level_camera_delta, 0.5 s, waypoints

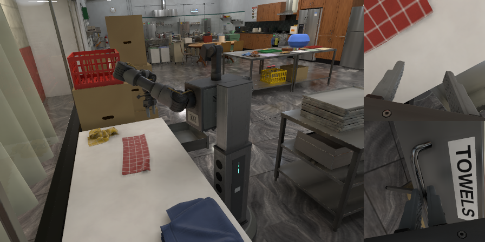R 137 898 1809, -77 57 -27, -54 -82 -19, 10. L -259 613 1568, -1 100 0, 46 0 89, 59. Base. Camera 1604, -2 40 92, 100 5 0

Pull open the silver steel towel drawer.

R518498508500501500490 L499501499500499499500 B500500500
